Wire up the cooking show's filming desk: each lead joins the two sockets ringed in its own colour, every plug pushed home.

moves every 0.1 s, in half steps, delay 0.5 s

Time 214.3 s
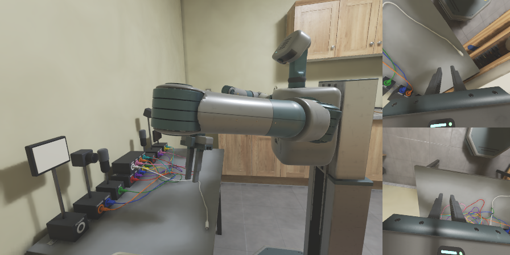C512 R544577567473596506479500402023e632531606 L497593412483596479576499435028e493516344

L518546478500478500500
L510526486
hold
hold
hold
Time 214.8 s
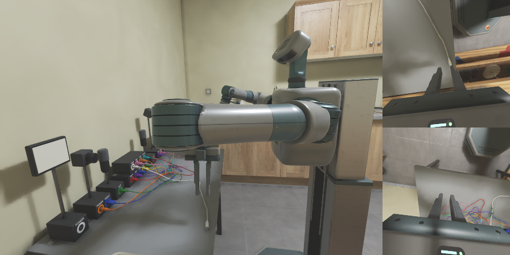C512 R544577566473596506479500402023e632532606 L507605405497596473599500486028e493524341

hold
hold
hold
L500528490500502500500
L500556482500504500500
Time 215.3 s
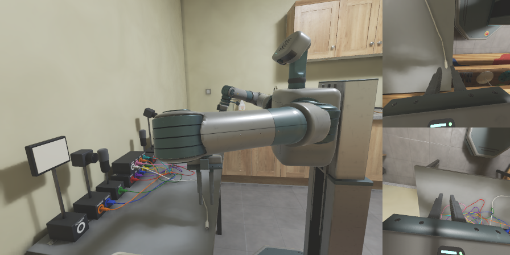C512 R544577566473596506479500402023e632532606 L508610403498596473600499492028e493527339

L500576476
L500578474
L500568478
L500556482e506532492
L500540488500500502500
L500528490
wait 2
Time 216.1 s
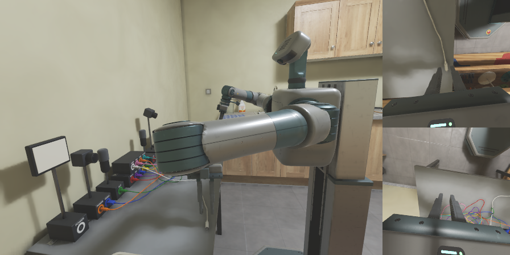C512 R544577566473596506479500402023e632532606 L508621399498596473600499490028e494536337

L502502498
hold
hold
L502500498500500500472
hold
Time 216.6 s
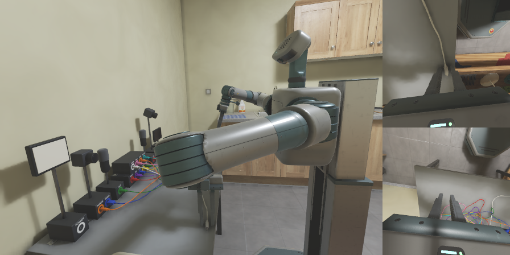C512 R544576566473596506479500402023e632531606 L508628397498596472600500490028e495538336

hold
hold
L500498498
hold
L494480506500502500500
L482450518500504500500
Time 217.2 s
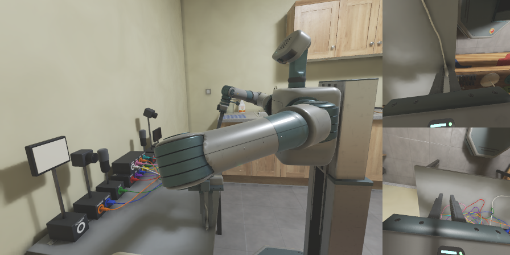C512 R544577566473596506479500402023e632531606 L508628397498596472600500490010e495539336

L464412534500514500500
L451378549500530500500
L437358555500546500500e488398534
L425350557500558500500
L404362543500566500500
L378388525500570500500
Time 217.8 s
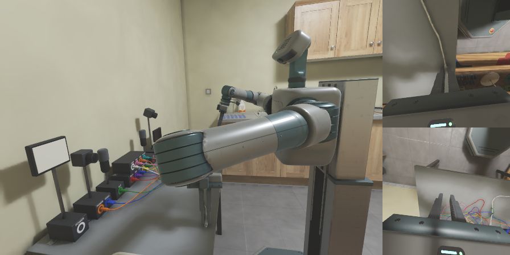C512 R544576566473596506479500402023e632531606 L505622400497596473599500488010e494535337

L356428500500574500500
L338466476500576502500e521492454
L332492460502578502500e525510442
L327508450502580504500e525516444
L327514446500580504500
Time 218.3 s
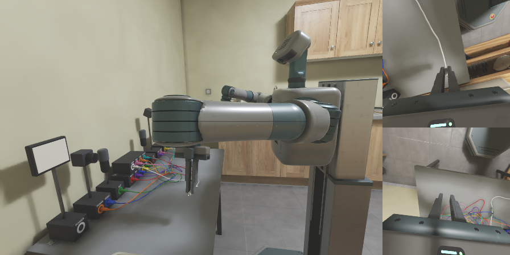C512 R544577567473596506479500402023e632531606 L490596410488596476588499453010e493517342

L327518444500580504500
L327518446500578504500
L325520446500578502500
L327532448500576504500
L331548452500572504500
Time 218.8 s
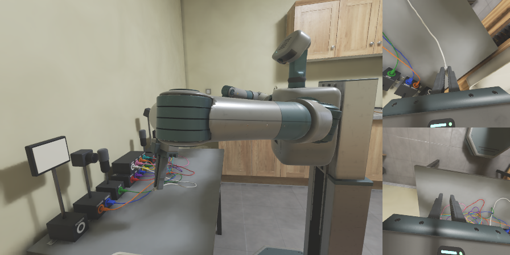C512 R544576566473596506480500402023e632531606 L458593404478597486554500416010e498518333

L352580462500564504500
L378614477500554504500e471570552
L408630491500540504500
L430620501
L450588505
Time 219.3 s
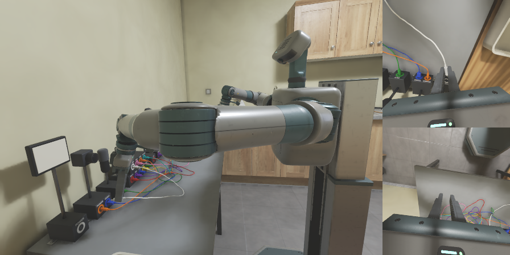C512 R544576566473596506479500402023e632531606 L424598394474597499505500400010e498524331

L472552504
hold
hold
hold
hold
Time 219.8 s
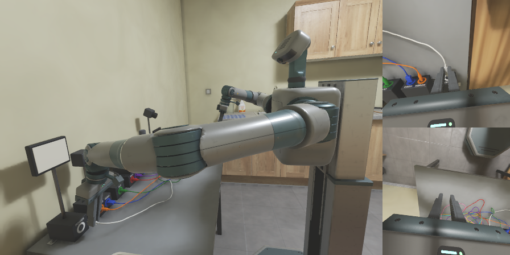C512 R544576566473596506479500402023e632531606 L405618392474596506479500402010e492537341

hold
hold
hold
hold
L494496500500500502500
L484496502500502504500
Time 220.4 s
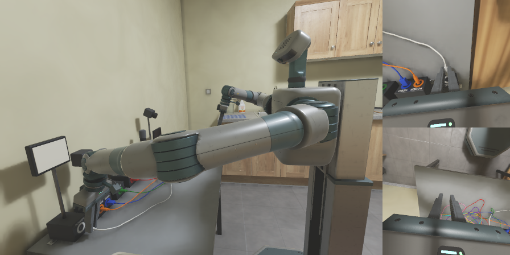C512 R544576566473596506479500402023e632531606 L403621392473596506479500402010e492539343

L478496502
L474496504
L464498506500500502500
L456498508
L460498508
L470498504
L482498502
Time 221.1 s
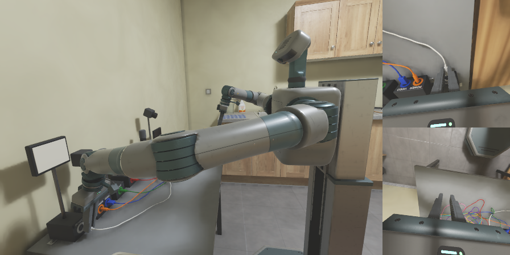C512 R544576566473596506479500402023e632531606 L400621393472596506478500402010e491539346

L492498498
L500498498
L504498498
L506498498
hold
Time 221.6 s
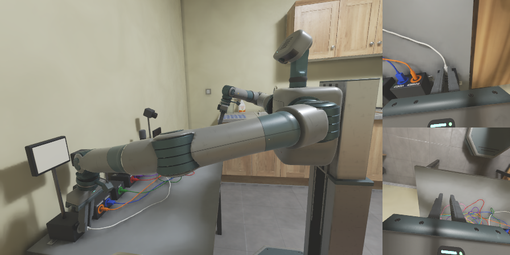C512 R545576566473596506480500402023e632531606 L397621394475597505479500402010e489541353

hold
hold
hold
hold
hold
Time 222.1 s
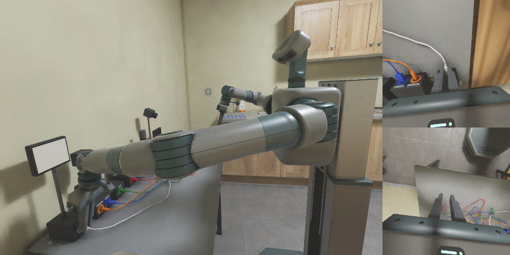C512 R544577566473596506479500402023e632531606 L397621394472596505479499402010e490540349

hold
L504496500502500500524
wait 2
L502498498500500500500
L506482496
L514454496
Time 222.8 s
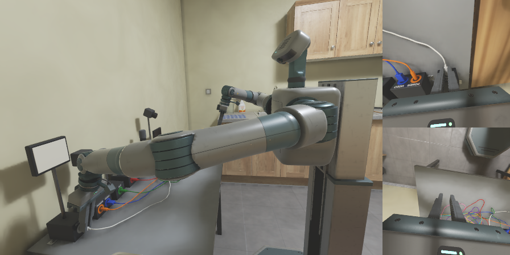C512 R544576566473596506479500402023e632531606 L397621394471596506479499402010e490540348

L530416498
L546384503
L564372523
L581380549500500498500
L593406579e506438494
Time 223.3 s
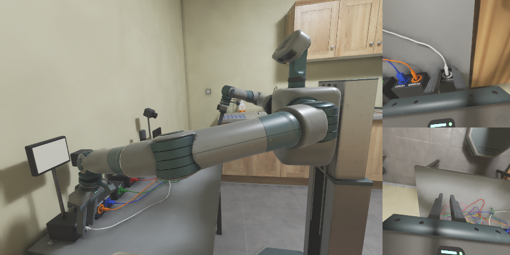C512 R544577566473596506479500402023e632531606 L398620394471596506479500402034e490539347

L601436603
L605460619
L607472627
L607478629500500496500
L605480629
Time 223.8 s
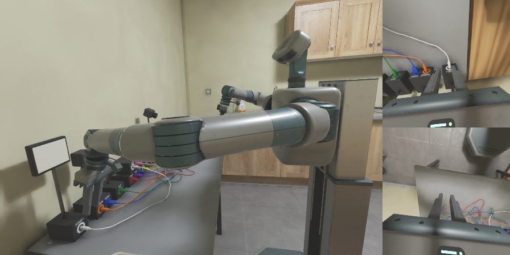C512 R544576566473596506479500402023e632531606 L408600398471595506479500402034e493526339

L605482629
L603482625e479478576
L593482613e483476572
L577484593
L557490563
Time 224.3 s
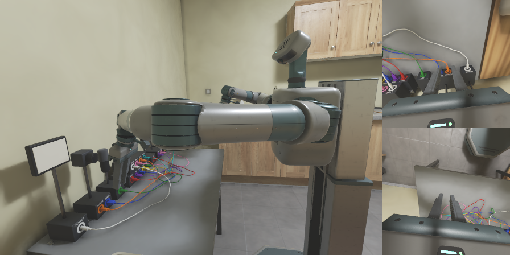C512 R544577566473596506479500402023e632531606 L428592421472596506479500402034e491520346

L532494536
hold
hold
hold
hold
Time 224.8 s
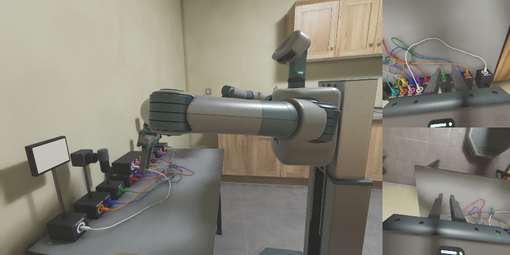C512 R544577567473596506479500402023e632531606 L445589444472596505479499402034e488516359

hold
hold
hold
hold
hold
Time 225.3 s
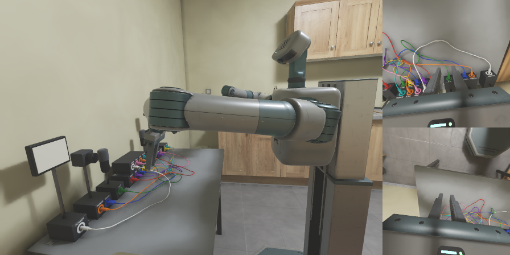C512 R544576566473596506480500402023e632531606 L448588447473596506479500402034e488515361

hold
hold
hold
hold
hold
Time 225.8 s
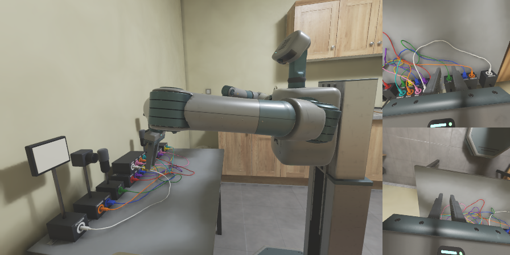C512 R544577567473596506479500402023e632531606 L448588447473596506479500402034e488515361

done
